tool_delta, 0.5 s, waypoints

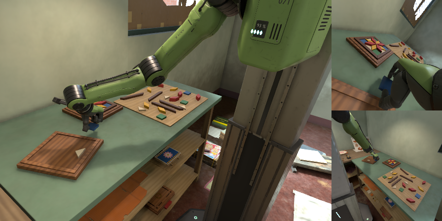R -269 516 772, -4 100 5, 28 -3 96, 21, tips 17 22 107, 17 71 108, 6 45 65, -10 42 58. Base. Camera 572, 4 47 88, 100 -9 0

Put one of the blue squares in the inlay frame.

R501501500500500501485t500502500i500496499m500500500r500500500 B500500573
